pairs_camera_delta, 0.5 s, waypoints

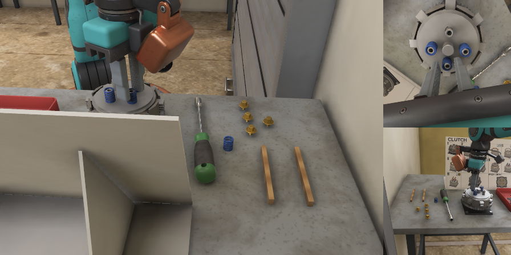R -99 -65 558, 0 79 61, 54 -51 67, 25. Camera 391, 0 -79 -61

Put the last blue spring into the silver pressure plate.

position x=+88 y=-13 z=-32 rotation rx=-0.1 ry=+0.0 rz=+0.0
